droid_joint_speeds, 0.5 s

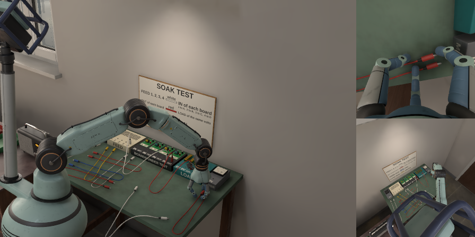R joints 41 54 70 6 50 2, 448 -417 15, -1 -1 -100, 69 -72 0, 47, tips 0 -21 147, 47 27 146, -17 9 146. Torso joints 262. Base. Camera -795 -1133 1131, 74 51 -45, 58 -81 3

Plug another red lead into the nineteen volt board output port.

[0.03, -0.11, 0.07, 0.03, 0.03, 0.13, 0.66, 0.000, 0.000, 0.000, 0.002, -0.002, 0.000, 0.000, 0.000, 0.000, 0.000, 0.000, 0.000, 0.000]
